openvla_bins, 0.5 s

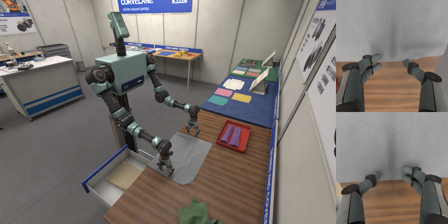R -17 405 1025, 2 84 54, 83 29 -48, 47, tips 0 -33 145, 12 31 146, -12 32 146. L 208 185 1291, 2 84 54, -83 -29 48, 48, tips 0 33 146, 12 -32 147, -12 -31 147. Base. Camera 1716, -2 -84 -55

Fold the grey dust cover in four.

128 128 128 128 128 128 98 128 128 129 128 128 128 128 128 128 129 129 127 128 128 128 97 128 128 128 128 128 128 128 128 128 128 128 128
